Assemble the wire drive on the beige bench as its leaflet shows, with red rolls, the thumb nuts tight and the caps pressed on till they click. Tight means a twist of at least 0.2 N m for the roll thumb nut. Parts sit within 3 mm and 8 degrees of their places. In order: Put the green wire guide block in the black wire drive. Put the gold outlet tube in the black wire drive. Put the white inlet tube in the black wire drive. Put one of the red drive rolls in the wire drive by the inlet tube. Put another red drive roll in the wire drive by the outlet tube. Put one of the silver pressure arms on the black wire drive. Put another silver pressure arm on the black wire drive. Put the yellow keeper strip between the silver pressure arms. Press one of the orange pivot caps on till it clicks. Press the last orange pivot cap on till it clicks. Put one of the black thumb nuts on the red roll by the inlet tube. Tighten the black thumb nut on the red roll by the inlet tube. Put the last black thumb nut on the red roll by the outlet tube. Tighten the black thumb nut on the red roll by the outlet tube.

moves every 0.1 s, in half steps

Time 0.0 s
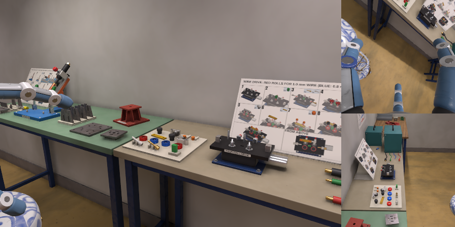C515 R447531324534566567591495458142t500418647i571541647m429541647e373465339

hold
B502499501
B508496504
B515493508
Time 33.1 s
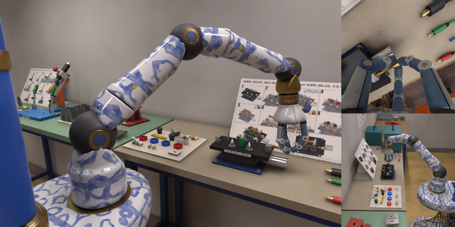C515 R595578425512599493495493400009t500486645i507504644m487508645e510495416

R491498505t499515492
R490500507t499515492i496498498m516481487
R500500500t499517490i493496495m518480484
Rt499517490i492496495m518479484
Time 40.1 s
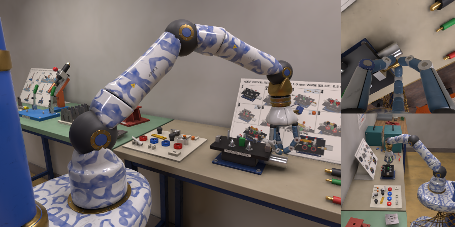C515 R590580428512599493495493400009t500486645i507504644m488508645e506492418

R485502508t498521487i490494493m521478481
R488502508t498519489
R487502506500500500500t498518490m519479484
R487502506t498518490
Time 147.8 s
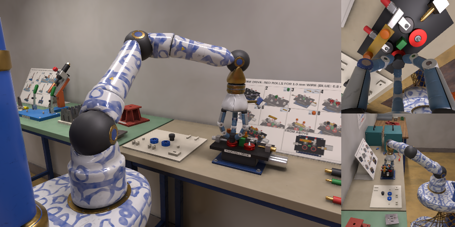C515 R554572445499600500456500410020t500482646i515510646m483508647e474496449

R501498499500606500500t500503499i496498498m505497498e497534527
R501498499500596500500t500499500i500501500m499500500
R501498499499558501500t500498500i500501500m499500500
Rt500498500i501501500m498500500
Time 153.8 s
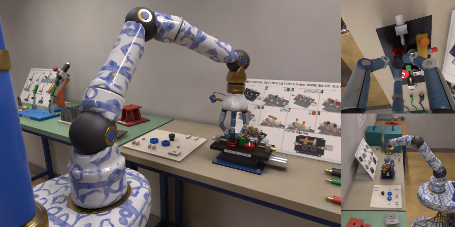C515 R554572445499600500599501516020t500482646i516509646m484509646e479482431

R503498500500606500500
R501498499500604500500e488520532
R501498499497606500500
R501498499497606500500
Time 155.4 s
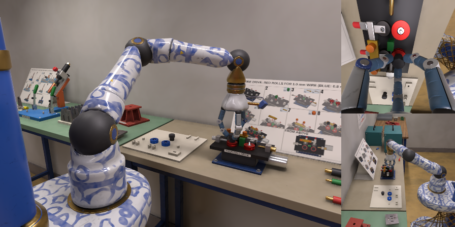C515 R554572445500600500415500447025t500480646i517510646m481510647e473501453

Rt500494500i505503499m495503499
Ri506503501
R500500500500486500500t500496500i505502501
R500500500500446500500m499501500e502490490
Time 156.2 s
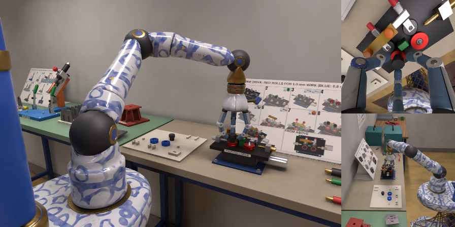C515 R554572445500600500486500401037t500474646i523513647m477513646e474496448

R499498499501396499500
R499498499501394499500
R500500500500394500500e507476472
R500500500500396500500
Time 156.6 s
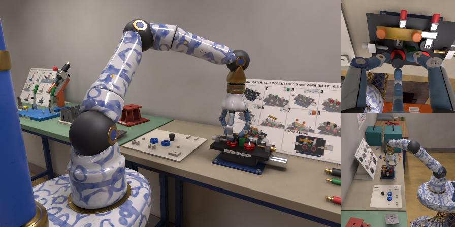C515 R554572445500600500554500416037t500474646i523513647m477513646e475489441

R500498500501396499500
R499498499501396499500e509478471
R500500500500396500500
R501500501500396500500
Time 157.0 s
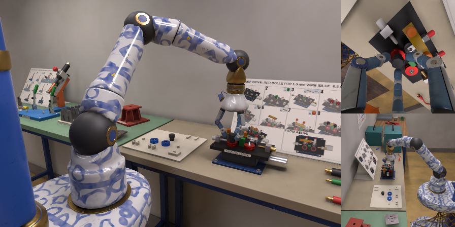C515 R554572445500600500599500490037t500474646i523513647m477513646e477484435

R500498500501394501500
R499498499501394501500e510486475
R500500500501396499500
R499500501501394499500
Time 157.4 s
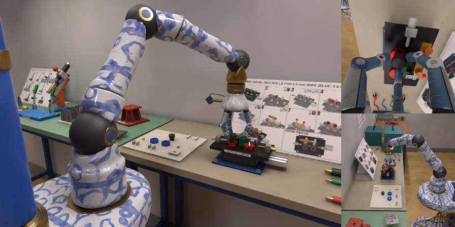C515 R554572445500600500583500556037t500474646i523513647m477513646e480481429

R500498500500394500500
R500498500500396500500
R500500500503394500500
R500500500503396500500e508494482
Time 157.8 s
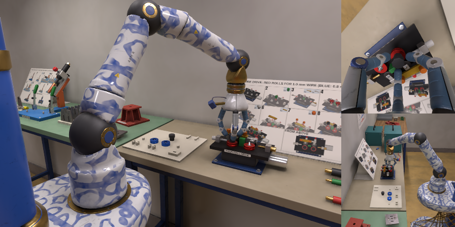C515 R554572445500600500506500600037t500474646i523513647m477513646e482478423

R500500500500396500500
R500498500500396500500
R500498500501394499500
R500500500501394499500
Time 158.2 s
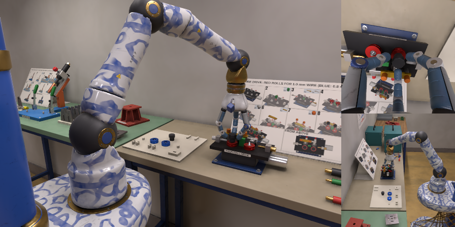C515 R554572445500600500433500574037t500474646i523513647m477513646e484477419

R500500500500396500500
R500498500500394500500
R499498499503394500500t500503500i497498500m503499500e505496485
R499500499503396500500t500504500i496498500m504498500
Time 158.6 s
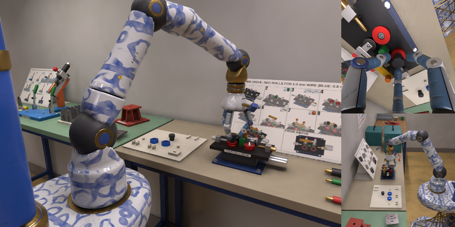C515 R554572445500600500400500503034t500475646i522512647m478513646e486477415

R500500500501408499500t500504500i496498500
R500500500500448500500t500504500i496498500m504498500
R500500500500484500500t500504500i496497500m504498500
Rt500504500i496497500
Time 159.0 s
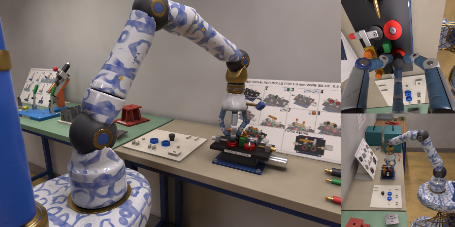C515 R554572445500600500405500470024t500480646i517510647m482510646e487476413

Rt500504500i496497500m504498500
R500500500500514500500t500501500i498499499m502499500
R500500500500554500500t500507496i489494494m510494495
R500500500500590500500t500514493i481490489m517489490
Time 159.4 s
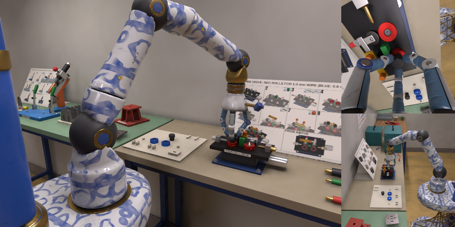C515 R554572445500600500400500497021t500482646i516509646m484510646e487476413

R500500500499604501500t500516491i478488486m521487486
R500498500499606501500t500515492m520487487
R500498500499606501500e488504522
R500498500500606500500i479490487m519487488
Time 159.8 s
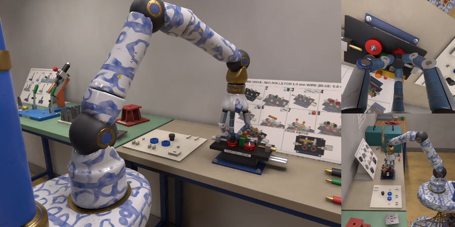C515 R554572445500600500421499562020t500483645i516508646m484510646e485477417

R501498501497606500500
R501498501499606501500
R501498501500606500500
R500498500500606500500e487508525
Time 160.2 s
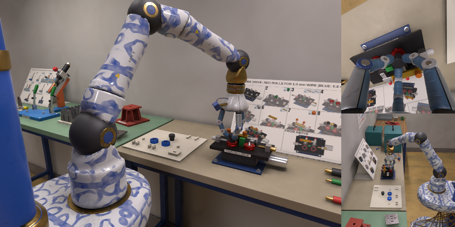C515 R554572445500600500500500600020t500482645i516508646m485510646e483478421

R501498501499606501500
R501498501499606501500i478491487m518487488
R501498499497604500500
R501498499497604500500
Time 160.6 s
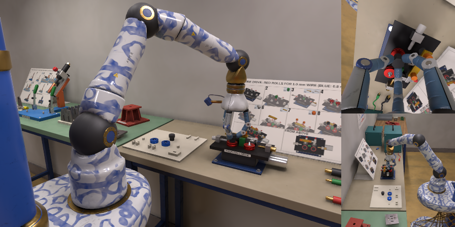C515 R554572445500600500564500577020t500482646i516508646m484509646e480480427

R501498499500606500500
R501498499500606500500e489514529
R501498499499606501500
R501498499499606501500
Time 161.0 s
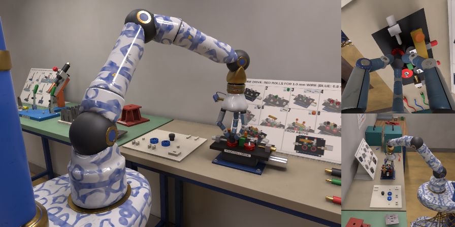C515 R554572445499600500600501496020t500482646i516508646m484509646e478483433

R501498499500606500500i479492488
R501498499499604499500e487522533
R501498499497606500500
R501498499499606501500
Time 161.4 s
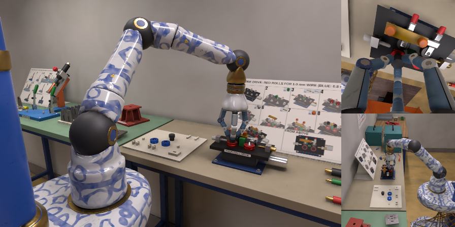C515 R554572445500600500567500425020t500482646i515508646m484509646e476488440

R501498499500604500500
R500498500500606500500e491528532
R500498500499606501500
R500498500499604501500
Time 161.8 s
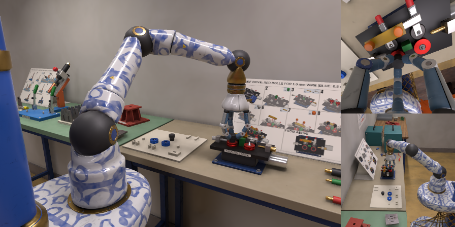C515 R554572445499600500493500400020t500482645i514509646m483509646e474493446

R500498500500606500500
R500498500500606500500t500510496i487494494m514492493e496532528
R500498500499606501500t500502499i497498499m503498499
R500498500499590501500t500499500i501500500m499500500
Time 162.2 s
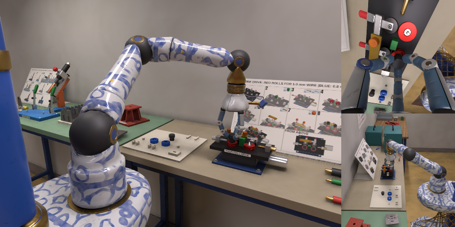C515 R554572445500600500424500435022t500482646i516509647m483510646e474500452

R500498500500552500500t500498500m499500500
Rt500498500i501501499m498500499
Rt500497500i501501499m498500499
Rt500495500i505503499m495502499
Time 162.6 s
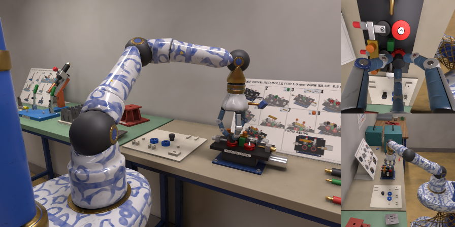C515 R554572445500600501415500447027t500479646i518510646m480510646e473501453

Rt500495500i506504500m496502500
R500500500499486501500t500496501i505503501m497502501
R500500500500448500500i502501501e502490493
R500500500501410499500
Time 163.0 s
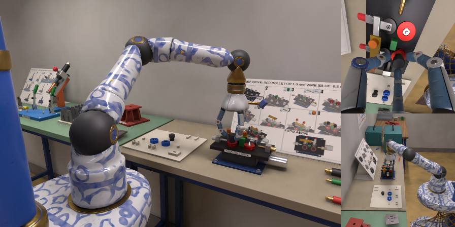C515 R554572445500600500433500426037t500474647i523513647m477513646e474501452

R499500499501396499500
R500500500500394500500
R500498500500396500500e504474475
R500498500501396499500
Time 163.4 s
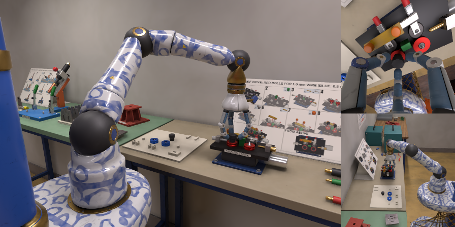C515 R554572445499600500506500400037t500474647i523513647m477513647e474494447

R500498500501394499500
R500498500501394499500
R500498500501394499500e507476472
R500500500501396499500
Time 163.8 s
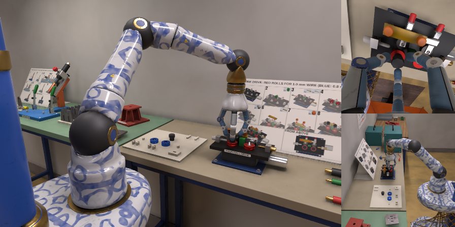C515 R554572445500600500577500436037t500474647i523513647m477513647e476488440

R500500500500396500500
R500498500500396500500
R500498500500394500500
R500500500501394499500e510484475
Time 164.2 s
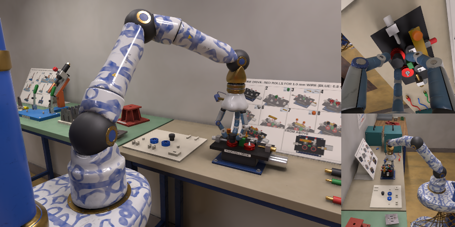C515 R554572445500600500599500510037t500474647i523513647m477513647e478483433

R500500500503396500500
R499498499500396500500
R500498497500394500500
R500500500500396500500
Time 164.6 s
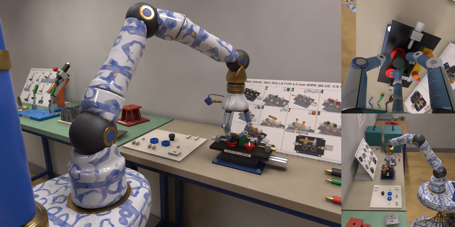C515 R554572445500600500562500579037t500474647i523513647m477513647e480480427

R500500500501396499500
R500498500503394500500e507494481
R500498500501394501500
R499500501500396500500
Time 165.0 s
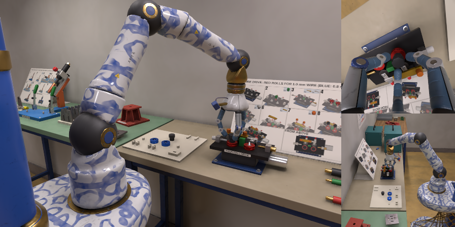C515 R554572445499600500486500599037t500474647i523513647m477513647e482479422

R500500500501396499500
R500498500501394499500
R500500500500394500500
R500500500500396500500
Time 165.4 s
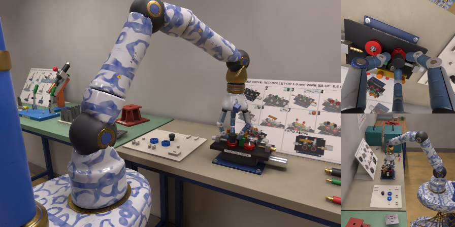C515 R554572445500600500419500559037t500474647i523513647m477513647e485477417

R500498500501396499500
R500498500501394499500t500504500i496498500m504499500e506496486
R499500499500394500500t500505500m505498500
R500500500501408501500t500505500i495497500
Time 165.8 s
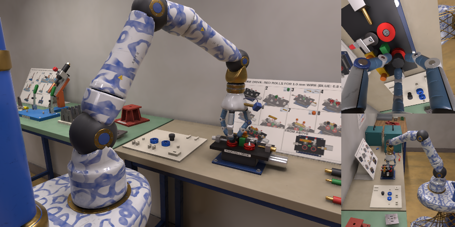C515 R554572445500600499401500484030t500478647i520511647m480512647e487476414

R500500500503448500500t500505500i495497500m504497500
R500500500t500505500i495497500m504497500
Rt500505500i495497500m504497500
Rt500502499i498499499m502499499
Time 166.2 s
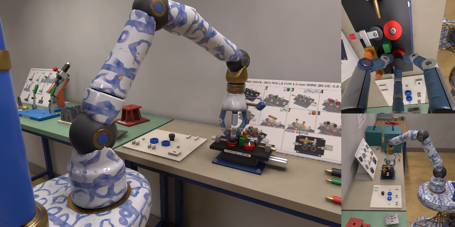C515 R554572445500600500405500470023t500481647i517510648m483510647e487476412

R500500500500514500500t500508496i490494494m510495495
R500500500499554501500t500514493i482490489m518490490
R500500500499590501500t500514493i481490489m518489490
R500498500497604500500m516490491
